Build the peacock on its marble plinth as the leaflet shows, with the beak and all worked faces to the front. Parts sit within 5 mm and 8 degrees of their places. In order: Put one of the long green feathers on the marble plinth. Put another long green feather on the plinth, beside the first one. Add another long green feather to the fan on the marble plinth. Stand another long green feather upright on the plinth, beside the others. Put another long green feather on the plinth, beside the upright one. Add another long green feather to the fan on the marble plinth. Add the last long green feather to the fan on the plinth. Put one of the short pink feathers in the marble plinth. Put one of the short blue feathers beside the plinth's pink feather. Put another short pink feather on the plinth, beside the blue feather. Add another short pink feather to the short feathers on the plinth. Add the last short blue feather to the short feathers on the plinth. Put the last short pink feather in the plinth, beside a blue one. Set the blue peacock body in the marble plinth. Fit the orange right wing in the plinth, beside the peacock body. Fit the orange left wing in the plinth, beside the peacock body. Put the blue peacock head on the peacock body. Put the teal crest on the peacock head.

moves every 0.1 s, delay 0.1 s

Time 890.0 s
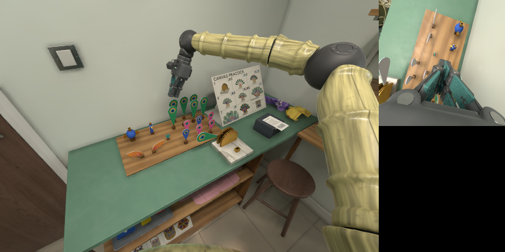C539 R481582416471595485451499587000e591528348 E500539

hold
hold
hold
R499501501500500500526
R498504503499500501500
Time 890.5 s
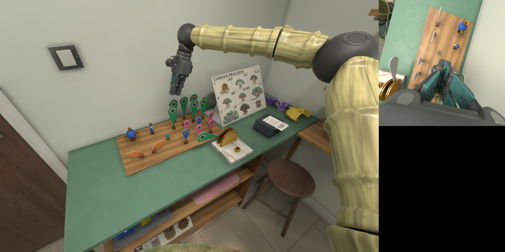C539 R481582415474596486451499587000e591527347 E500539

R496508507498500503500
R494511510498500505500
R493515512497500505500
R492519513497500505500
R491520514497500506500
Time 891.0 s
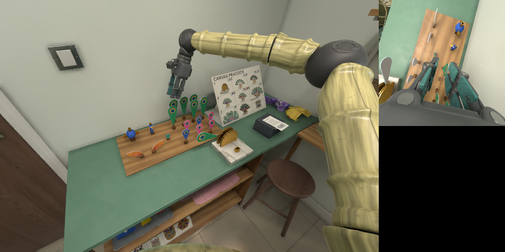C539 R479588419468593482451500587026e588534351 E500539

R492520512497500506500
R495517509498500505500e497520508
R497513506499500503500e499515505
R498508503e499509503
R499504501e500504501
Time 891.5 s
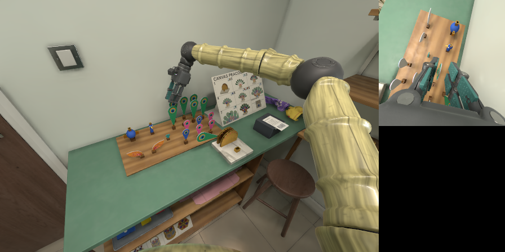C539 R476597424460589477450500587026e586543355 E500539

Re501501500
hold
hold
hold
R500501499
R500503499
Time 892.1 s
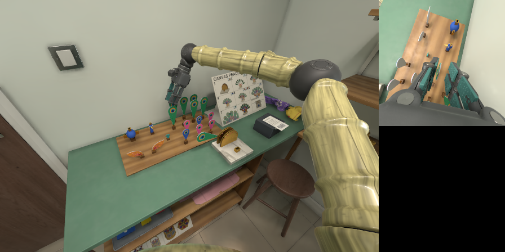C539 R476598425460589478450499587026e587544355 E500539

R500508500
R500512500
R501516500
R501519500
R500518500
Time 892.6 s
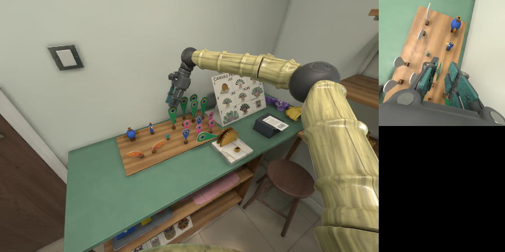C539 R476604425460589478450499587026e587547355 E500539

R500515500
R500509500
R500505500
hold
hold
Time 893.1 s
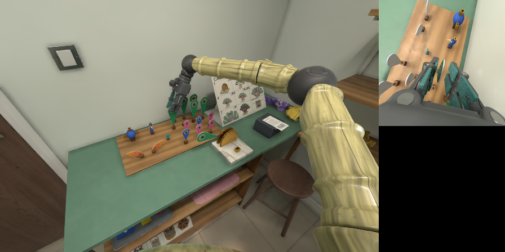C539 R476610425460589478450500587026e587549356 E500539

R500500499500500500474
hold
hold
hold
hold
